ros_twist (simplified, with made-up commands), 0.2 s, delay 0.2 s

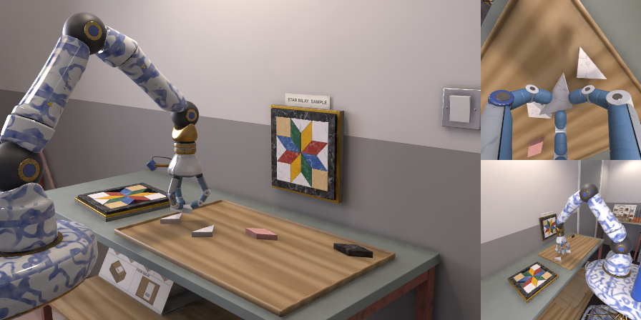R 485 -17 61, -8 -3 -100, 96 25 -8, 27, tips 0 -23 132, 18 10 133, -18 10 133. Base. Camera -325 -1110 491, 67 71 -22, 73 -69 -2

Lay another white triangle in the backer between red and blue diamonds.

twist: {linear: {x: 0.005, y: 0.239, z: -0.012}, angular: {x: 0.01, y: 0.03, z: 1.13}}
gripper: {position: 0.012}
thumb: {thumb_x: 0.000, thumb_y: 0.000, thumb_z: 0.000}
index: {index_x: 0.000, index_y: -0.006, index_z: 0.000}
middle: {middle_x: -0.002, middle_y: -0.006, middle_z: -0.001}
cmd_vel: {linear: {x: 0.000, y: 0.000}, angular: {z: 0.00}}
